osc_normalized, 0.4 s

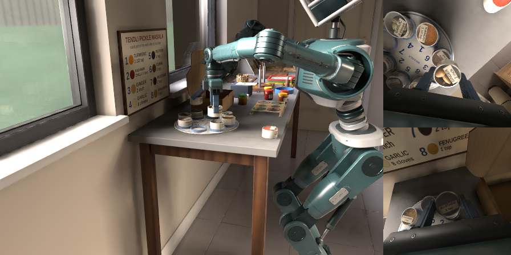R 582 -93 114, 69 -17 -70, -25 -97 -1, 57. L 493 108 105, -1 0 -100, -20 98 0, 57. Base. Camera 449 1401 431, 10 -95 -30, -99 -10 -3

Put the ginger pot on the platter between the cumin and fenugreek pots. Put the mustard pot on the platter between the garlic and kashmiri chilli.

[-0.400, -0.057, -0.065, 0.000, 0.000, 0.000, 0.07, 0.342, -0.061, -0.064, 0.000, 0.005, -0.215, 0.06, 0.000, 0.000, 0.000]
